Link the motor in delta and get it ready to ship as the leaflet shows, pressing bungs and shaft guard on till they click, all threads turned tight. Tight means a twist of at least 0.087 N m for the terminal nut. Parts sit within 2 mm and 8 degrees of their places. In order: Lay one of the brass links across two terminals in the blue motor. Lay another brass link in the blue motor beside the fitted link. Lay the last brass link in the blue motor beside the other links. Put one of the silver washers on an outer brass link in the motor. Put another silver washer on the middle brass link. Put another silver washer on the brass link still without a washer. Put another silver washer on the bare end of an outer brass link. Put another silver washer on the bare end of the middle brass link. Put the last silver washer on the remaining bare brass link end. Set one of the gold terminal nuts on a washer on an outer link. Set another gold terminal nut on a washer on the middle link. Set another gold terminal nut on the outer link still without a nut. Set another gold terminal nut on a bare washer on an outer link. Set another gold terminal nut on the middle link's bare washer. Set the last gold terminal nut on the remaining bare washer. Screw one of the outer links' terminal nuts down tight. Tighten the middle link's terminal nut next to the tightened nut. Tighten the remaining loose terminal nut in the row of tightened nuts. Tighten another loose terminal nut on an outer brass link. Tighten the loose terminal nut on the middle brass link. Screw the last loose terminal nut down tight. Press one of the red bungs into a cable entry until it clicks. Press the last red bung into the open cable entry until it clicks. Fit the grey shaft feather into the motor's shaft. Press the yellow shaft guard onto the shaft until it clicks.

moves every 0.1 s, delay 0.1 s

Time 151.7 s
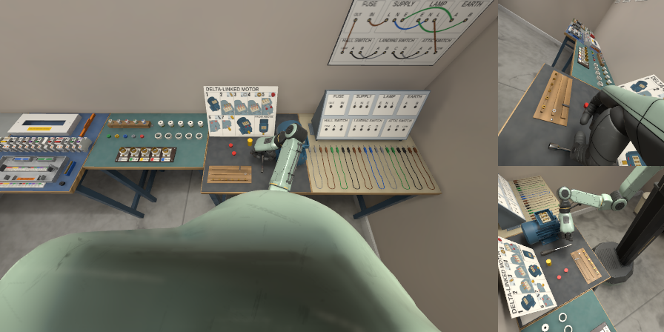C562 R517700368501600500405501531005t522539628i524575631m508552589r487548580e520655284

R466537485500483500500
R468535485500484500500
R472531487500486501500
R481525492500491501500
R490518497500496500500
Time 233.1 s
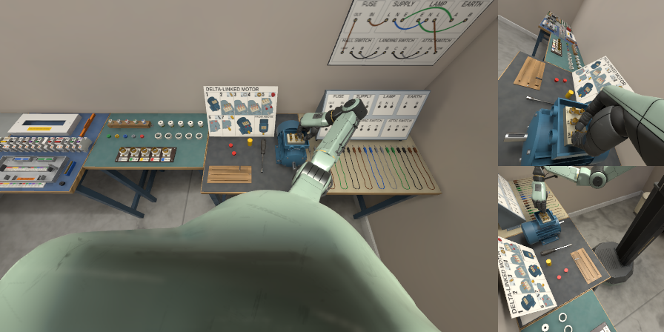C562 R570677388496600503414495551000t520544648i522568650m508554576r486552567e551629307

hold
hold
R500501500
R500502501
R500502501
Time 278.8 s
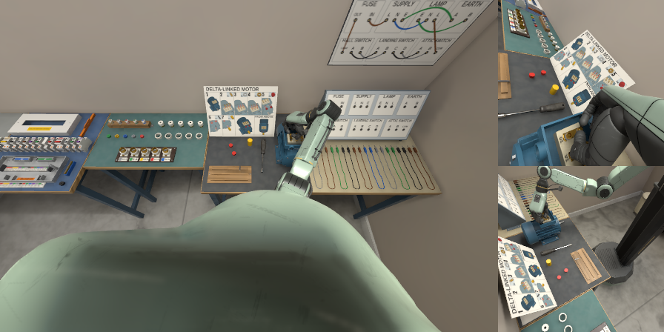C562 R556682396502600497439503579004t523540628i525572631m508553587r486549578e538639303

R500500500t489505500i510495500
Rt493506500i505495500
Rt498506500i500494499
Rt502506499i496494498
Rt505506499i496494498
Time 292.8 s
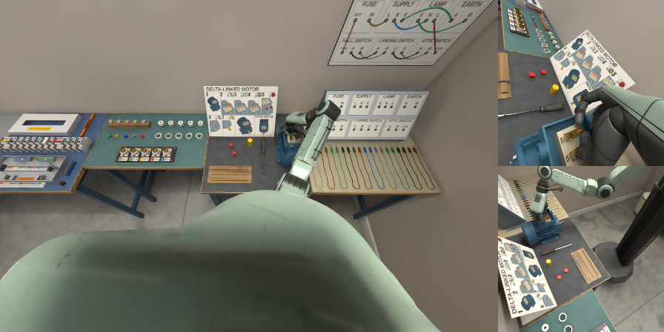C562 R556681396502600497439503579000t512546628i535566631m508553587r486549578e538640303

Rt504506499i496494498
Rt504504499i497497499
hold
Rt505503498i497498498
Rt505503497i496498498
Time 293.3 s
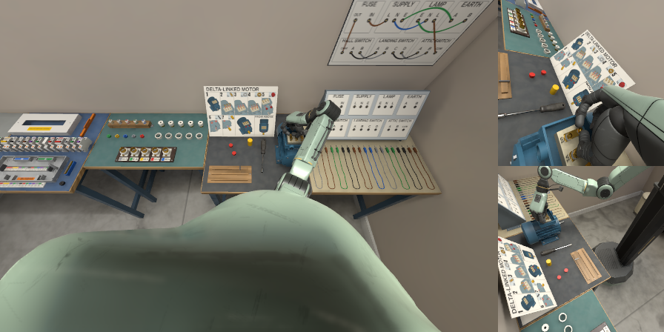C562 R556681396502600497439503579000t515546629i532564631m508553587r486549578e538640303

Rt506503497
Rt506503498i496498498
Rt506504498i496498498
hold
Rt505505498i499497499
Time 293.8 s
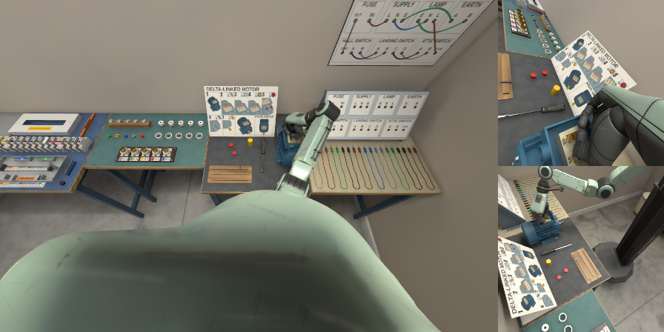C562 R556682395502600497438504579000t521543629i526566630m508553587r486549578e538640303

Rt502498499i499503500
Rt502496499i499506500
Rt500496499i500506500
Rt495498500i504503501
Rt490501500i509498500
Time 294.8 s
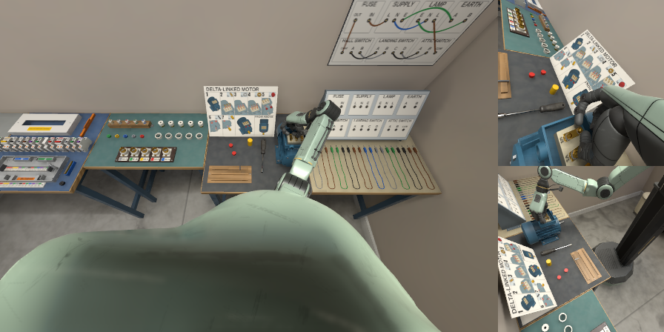C562 R556681396502600497439503579000t513546628i534565630m508553587r486549578e537640303

hold
Rt504503499i497497498
Rt505503499i496497498
Rt506502499i496498498
Rt507502498i496497497
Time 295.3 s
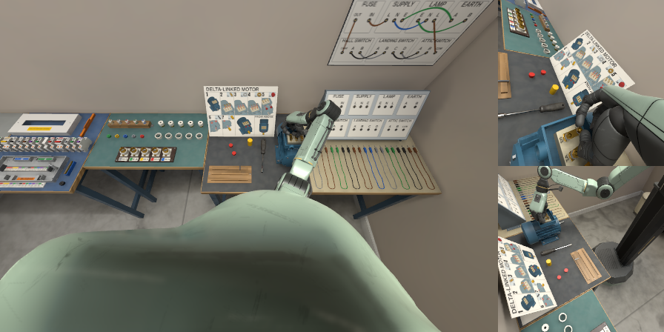C562 R556681396502600498439503579000t514546629i531565631m508553587r486549578e538640303

Rt508503498i496497497
Rt508504497i496496497
Rt508504498
Ri499496498
Rt505499499i500501500
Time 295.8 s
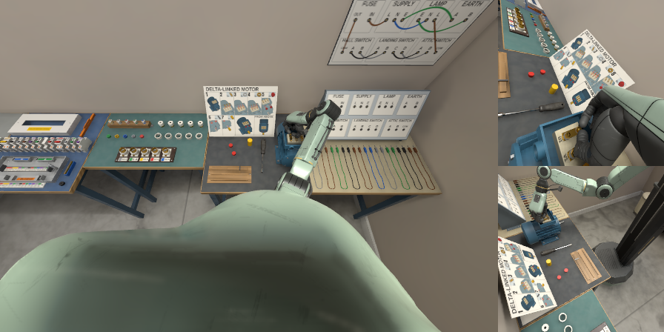C562 R557682396502600498439503579000t520544629i525567631m508553587r486549578e537639303

Rt502496499i499505500
Rt501495500
Rt496496500i502503500
R500500500t492500500i507500500
Rt489503500i510496500
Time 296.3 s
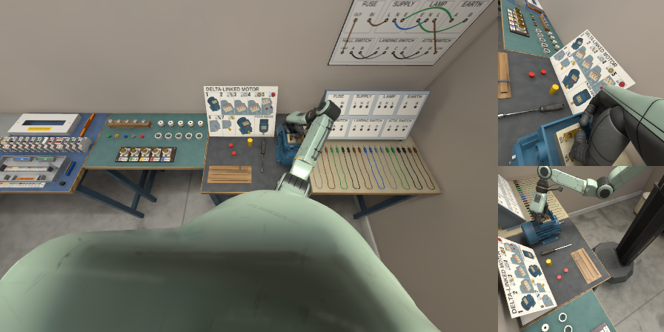C562 R556682396502600497439503579003t522540628i526572631m508553587r486549578e537640303

Rt490505500i508495500
Rt496506500i504495500
Rt500506500i499494499
Rt504506499i496493498
Ri496495498
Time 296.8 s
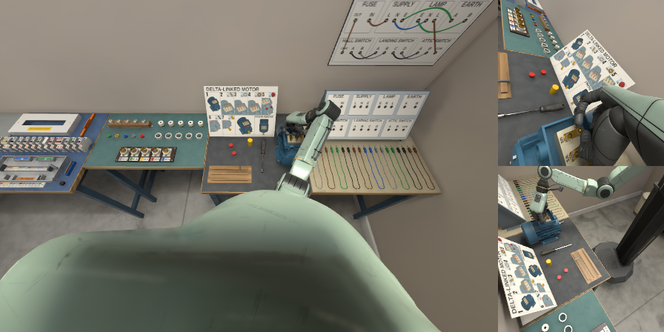C562 R557681396502600498439503579000t513547628i534564630m508553587r486549578e537640303

Rt504504499i497497499
Rt504503499i496497498
Rt505503499i496497498
Rt506502498i496497497
Rt507503498i496497497
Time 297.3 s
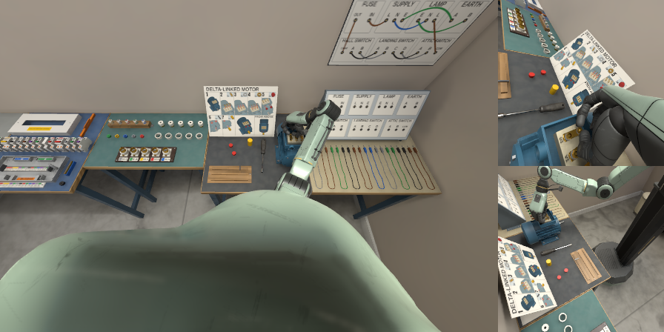C562 R556681396502600497439503579000t514546629i530566632m508553587r486549578e538640303

Rt508503497
Rt508504497i497496497
hold
Rt505500500i499501500
Rt503497499i500503500
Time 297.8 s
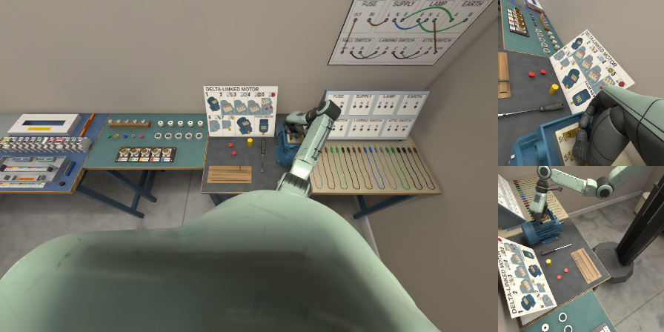C562 R557682396502600497439503579000t521543629i525567631m508553587r486549578e537640303

Rt501495500i499505500
Rt499496500i501504500
Rt494498500i505501500
Rt490502500i509497500
Rt489505500i510495500
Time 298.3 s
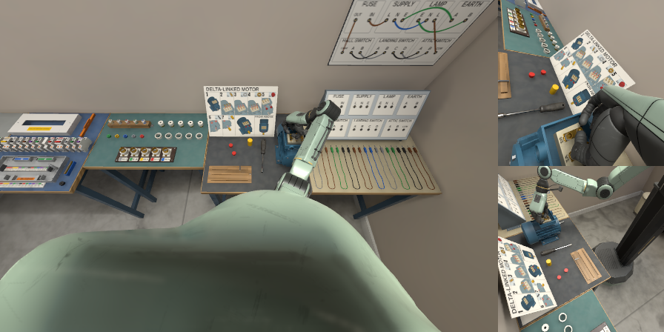C562 R556682396502600497439504579003t520540628i528572631m508553587r486549578e537640303

Rt493506500i505495500
Rt498506500i500495499
Rt502506499i496494498
Rt504506499i496494498
Rt504504499
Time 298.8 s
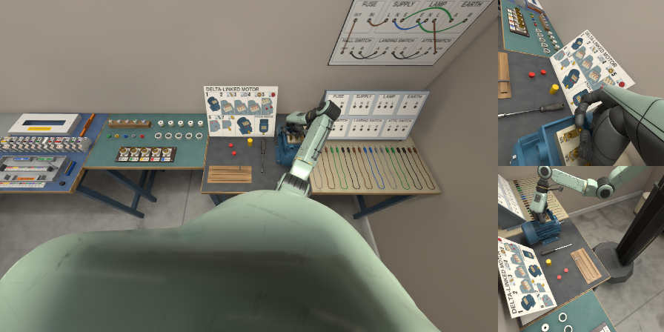C562 R556681396502600497439503579000t514547628i533564630m508553587r486549578e537640303

Rt504503499i497497499
Rt505503498
Rt506503498i496497498
Rt507503498i496497497
Rt508503498i496497497
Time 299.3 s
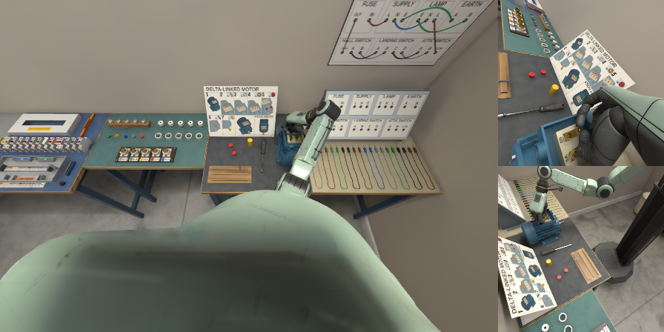C562 R556681396502600497439503579000t515545629i530566632m508553587r486549578e537640303

Rt508504498i496496497
Rt508504497
Ri499496498
Rt504503497i500498498
Rt502499499i500502499
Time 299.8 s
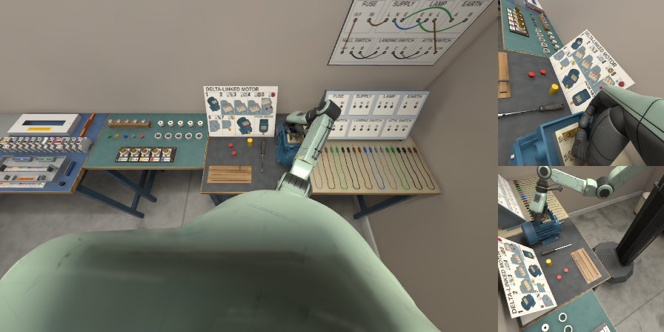C562 R557682396502600498439503579000t522543629i524567631m508553587r486549578e537639303

Rt501495500i500505500
hold
Rt499496500
Ri500501500
hold
Rt500500501
Ri500501500m500500501
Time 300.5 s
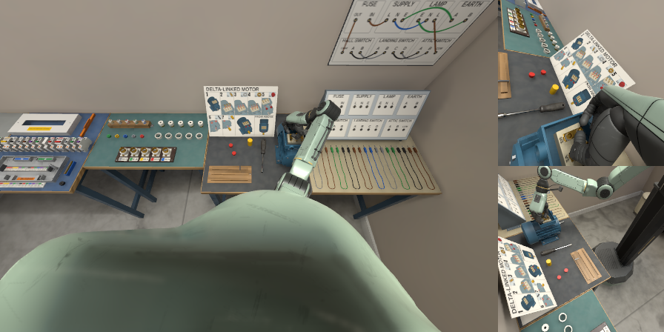C562 R556682396502600497439503579004t523539628i525572631m508553587r486549578e537640303

Rt499500501i499501500m500499502r500499502
hold
R500500500500502500500t499500500
R501499500499505500500
R501498500498509499500t499501500
R500498500497514499500
R499500500496517498500
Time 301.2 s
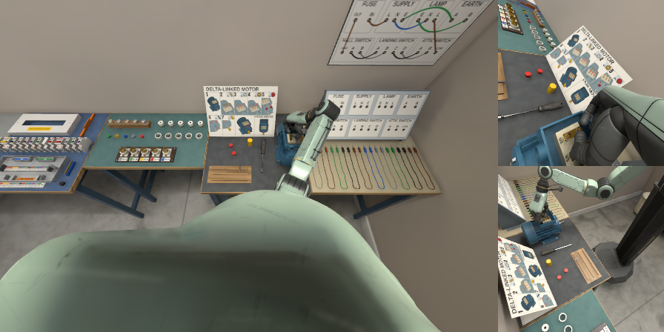C562 R557681396503600495445505583004t522540629i524573631m508552589r486548580e536641302

R500500500496518498500
R500500501496518498500
R500501500496517498500t501499500
R500501500497514498500
R500501500498510499500
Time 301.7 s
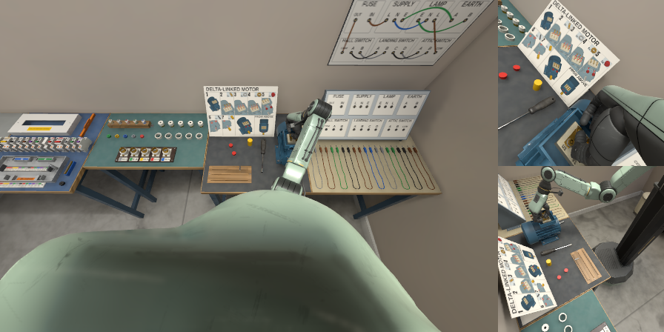C562 R557681395503599487476514596003t522540629i524573631m508552589r486548580e532643300

R501502500499506499500
hold
R500501500
hold
Rt500500501
Rt500502501i501497500
Rt500504501i501495500
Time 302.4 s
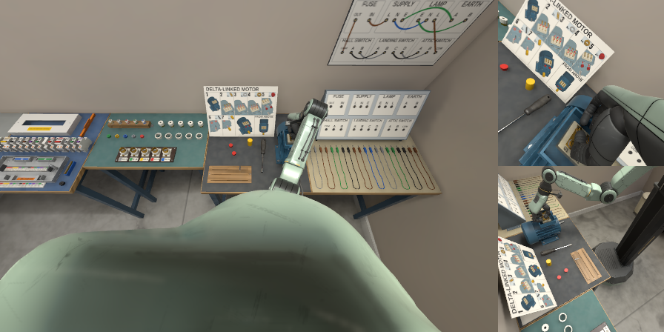C562 R557682395503599484486516598003t522540628i524573631m508552589r486548580e531644300

Rt500504500i501495500
Rt500504500i500495500
Rt500499500i500495500
Ri500497500
Rt501503498i501496497m500500499r500500499
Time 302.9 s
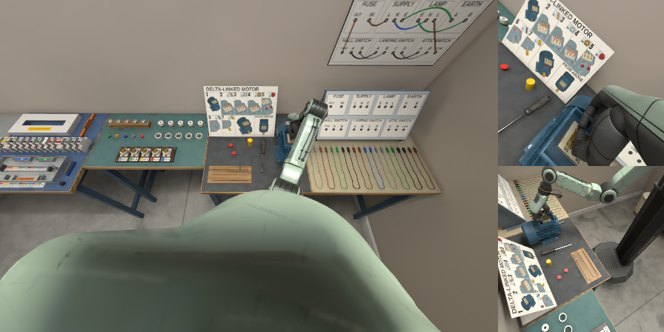C562 R557682396503599485486516598000t522543629i524567632m508552589r486548580e531644300

Rm500500498r500500498
Rt501505498i501496497
Ri501495497m500500498r500500498
Rt500505498i501494497m500500498r500500498
Rt500506498i501493497m500500498
hold
Rt501507497i502492496m500500498r500501498
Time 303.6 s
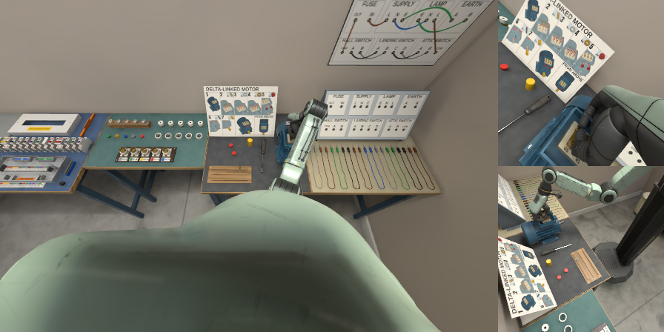C562 R557682395503599485486516598000t522544629i525567631m508552586r486549576e531644300

hold
Rt501508496i502491495
hold
Rt501510495i501490494m500500499r500500499
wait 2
Rt501511494i502488493m500500499
hold
Rt502513494i503487493r500500499
hold
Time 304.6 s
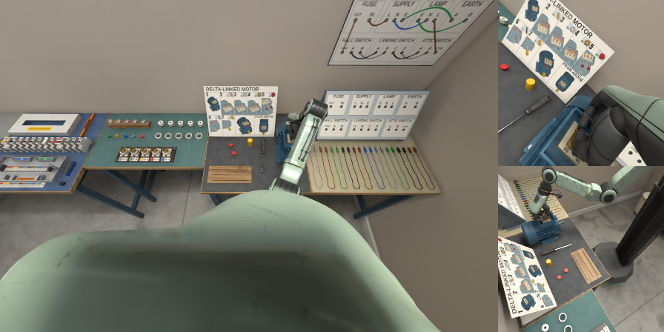C562 R557682395503599485486516598000t522544629i524567631m508552582r486549574e531644300

Rt502514493i503486492m500501499
hold
Rt502515492i500485491m500500499r500500499
hold
Rt502510495i502490494
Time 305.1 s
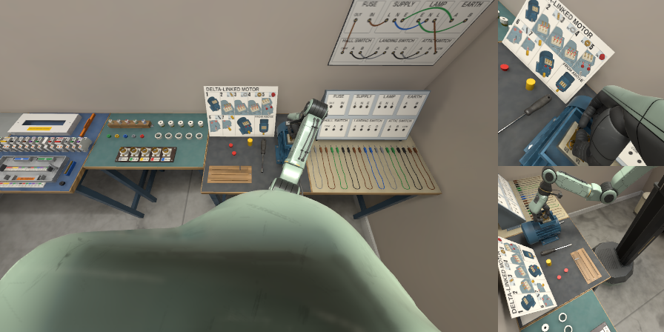C562 R557682396503599485486516598000t521544629i524567632m508553581r486549572e531644300

Rt501502499i502498499r500500501
Rt500499500i501500500
Ri501501500
Rt500498500i501502500
Rt500498500
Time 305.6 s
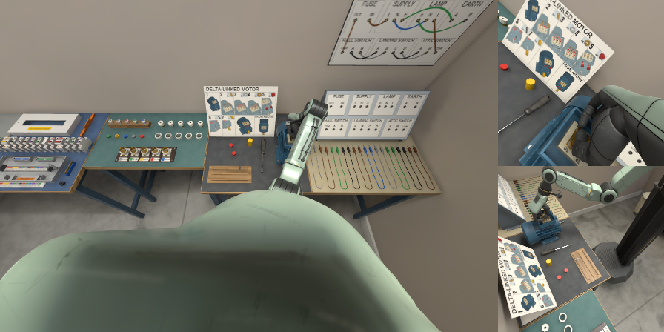C562 R557682395503599485486516598000t521543629i526567632m508553581r486549573e531644300

Rt500495500i500505500
Rt500494500i499507500m500500504r500499503
Rt501495500i498507499m500500506r500499505
Rt501496500i498503499m500500506r500499505
Ri498499499m500500504
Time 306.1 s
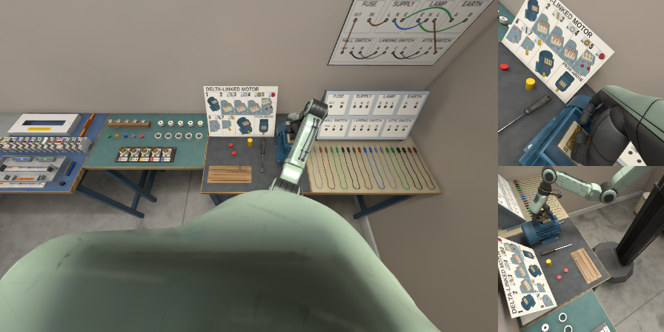C562 R557682395503599484486516598006t521539628i525575631m508552586r486548577e531644300

Ri499498500r500500502
Rt501498501i500498500m499500502
hold
Rt501498502m500500501
R499499499t502499502
R499497499
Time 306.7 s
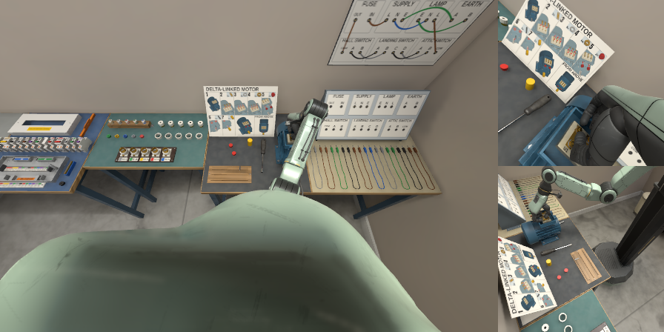C562 R557682395503599484486516598006t522538628i524573631m508552589r486548579e531644300

R500495500
R500496500500498500500
Rt499502500
R500500500t499503499
hold
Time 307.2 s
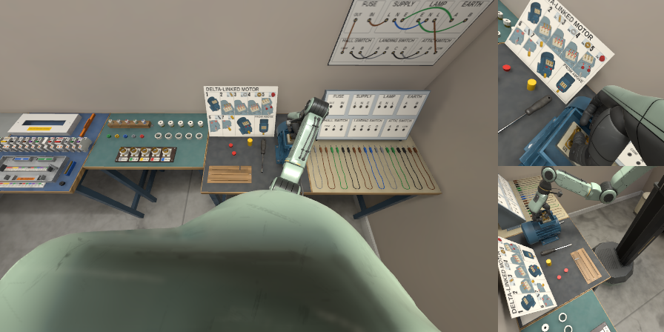C562 R557680395503599484484516597006t523538629i524573631m508552589r486548579e531643301

hold
R499503500
R499505500
R500504500
hold
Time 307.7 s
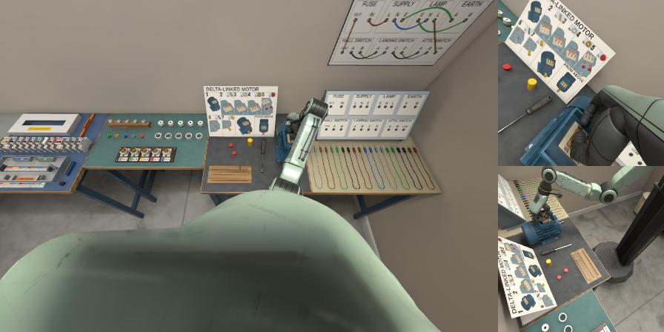C562 R557681395503599484484516597004t523540628i524573631m508552589r486548579e531644300

hold
Ri500498500
Rt500503500i501495500
hold
Rt500504500i501495500
Ri500495500
Rt500503500i500495500
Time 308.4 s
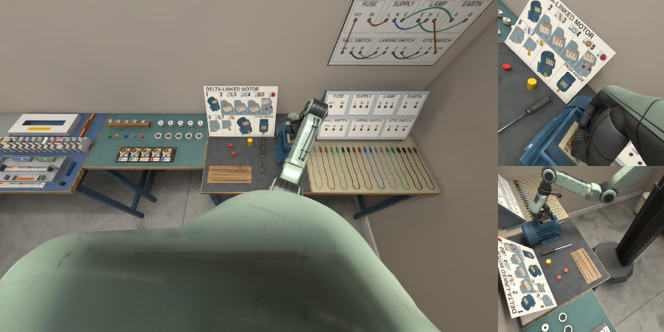C562 R557682395503599484484516597000t523543628i525568631m508552589r486548579e531644300

Rt500503498i500496497
Rt502513492i503487491m500500497r500500497
Rt503522486i505480485m500499496
Rt503524484i505477483r500500496
Rt503525484i504476483m500500496r500500497
Rm500500496r500500497
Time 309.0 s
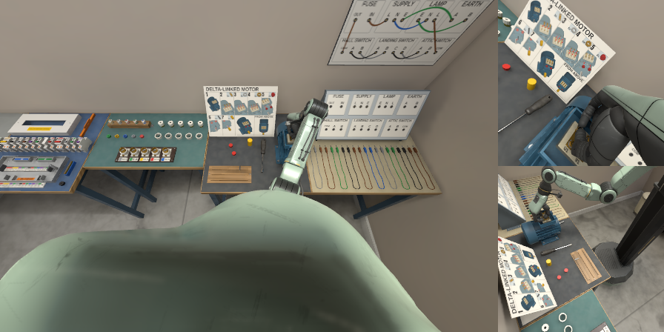C562 R557682395503599484484516597000t522544629i525567631m508552586r486548576e531644300

Rm500500496r500501497
Rm500500496r500501497
hold
Rm500500496r500501497
hold
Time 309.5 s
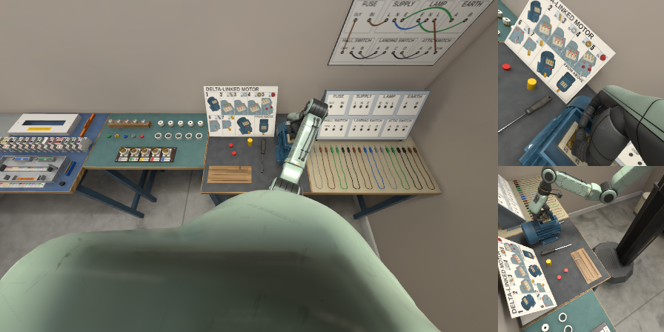C562 R557682395503599484484516597000t522544629i525567631m508552580r486549572e531644300

Rm500501497r500501497
hold
hold
Rm500501499r500501499
hold
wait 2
